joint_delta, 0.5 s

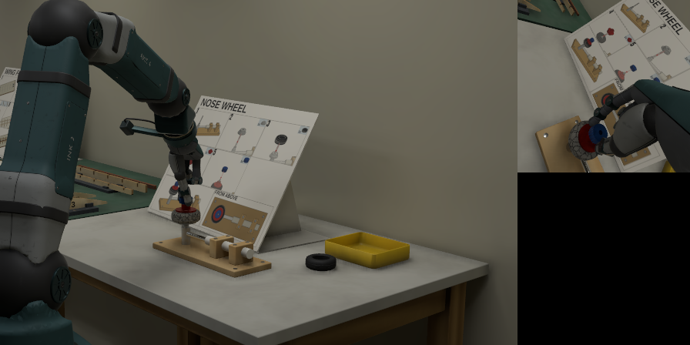R joints -34 14 101 28 0, 520 331 957, 0 0 -100, 83 56 0, 3, tips 2 33 124, 28 57 126, 7 45 70. Torso joints 477. Base. Camera -364 -1057 1314, 60 78 -18, 80 -61 2

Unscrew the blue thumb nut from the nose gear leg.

R500501499499500514t512491500i489511500m500500499 B500500500
